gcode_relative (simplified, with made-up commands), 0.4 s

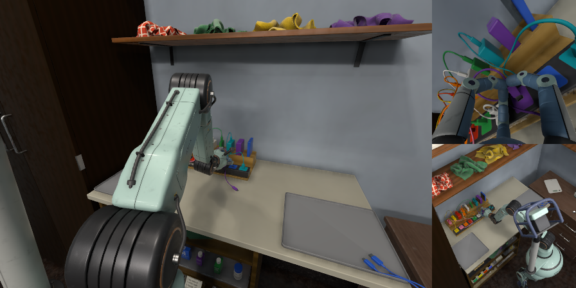R 710 119 84, 95 1 -31, -30 -20 -93, 2, tips 0 -2 134, 13 5 133, -9 4 132. Base. Camera -150 -185 551, 85 35 -40, 38 -93 0

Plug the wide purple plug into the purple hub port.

G91 G1 X-0.3 Y-1.0 Z1.7 A0.0 B0.0 C0.0 S0.0
M100 (index) 1.0 1.1 1.9
M100 (middle) -0.7 0.8 1.1
